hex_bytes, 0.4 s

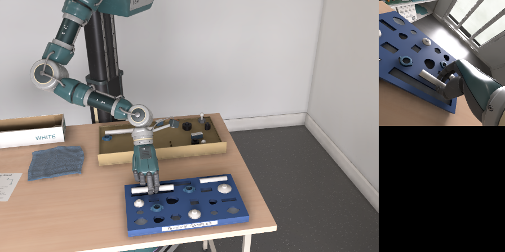R -115 816 1054, 1 100 1, 18 0 -98, 13, tips 15 32 124, 23 60 125, 6 60 125, -10 43 56, -22 42 51. Base. Camera 1600, 0 49 87, 100 0 0

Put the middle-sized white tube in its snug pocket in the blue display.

8018187FB7F77FE7A4FFF7EA802804800800800800800800800800800800800800800800800
